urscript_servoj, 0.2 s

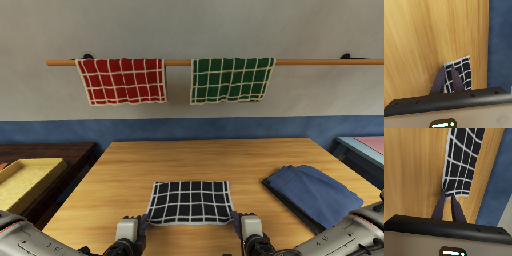R joints 71 42 -126 135 0 -86 25, 393 -165 833, 71 1 -71, 71 1 71, 20. L joints 69 44 -125 136 -1 -87 25, 384 178 833, 70 1 -71, 71 1 70, 20. Torso joints 399. Base. Head 0 32. Camera 160 0 1390, 85 0 -53, 0 -100 0
servoj([1.2416, 0.7309, -2.1951, 2.3475, 0.0036, -1.4999, 0.4391]) # right
rq_move(216) # right
servoj([1.2126, 0.7701, -2.1884, 2.3727, -0.0210, -1.5242, 0.4447]) # left
rq_move(216) # left
set_torso([0.399])
set_base([0.000, 0.000, 0.0000])
set_head([-0.0016, 0.5592])

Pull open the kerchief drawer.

servoj([1.2536, 0.7371, -2.1917, 2.3824, 0.0355, -1.5145, 0.4330]) # right
rq_move(210) # right
servoj([1.2201, 0.7809, -2.1821, 2.4035, 0.0077, -1.5331, 0.4341]) # left
rq_move(210) # left
set_base([0.000, 0.000, 0.0002])
